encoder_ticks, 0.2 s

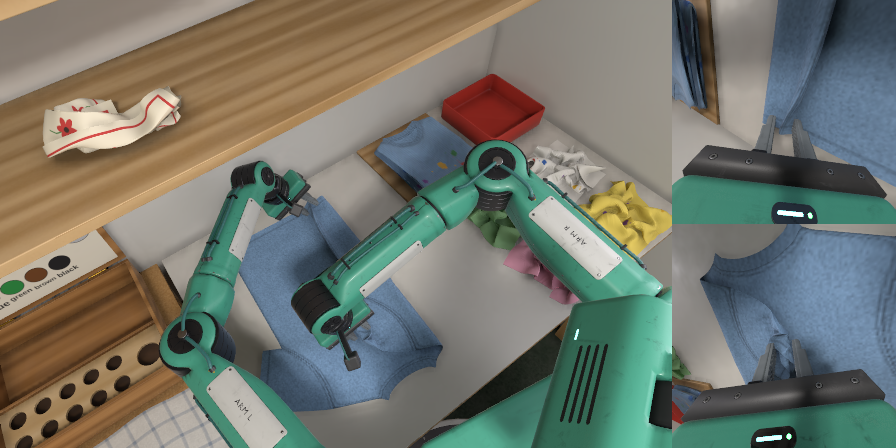R joints 100 -8 -104 94 101 -95 93, 429 109 33, 4 -36 -93, -11 93 -36, 24. L joints 83 23 -84 59 108 -68 38, 773 74 31, 6 -54 -84, -11 83 -54, 25. Torso joints 475. Base. Camera 83 255 938, 55 -20 -81, -42 -91 -7
3190,1956,870,3120,3193,964,3104,24,2991,2307,1096,2719,3275,1276,2480,25,475,0,0,2048

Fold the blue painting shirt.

3182,1966,886,3129,3179,996,3108,24,3014,2300,1066,2716,3253,1250,2500,25,475,0,0,2048
